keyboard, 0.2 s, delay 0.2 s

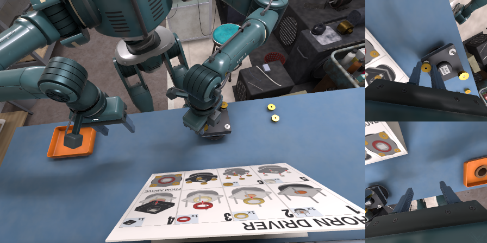R -235 423 200, -1 100 -1, -100 -1 -6, 68. L 2 495 228, 0 100 0, 64 0 77, 24. Base. Camera 587, -12 89 45, 99 13 0

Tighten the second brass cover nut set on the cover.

L> e24 x9
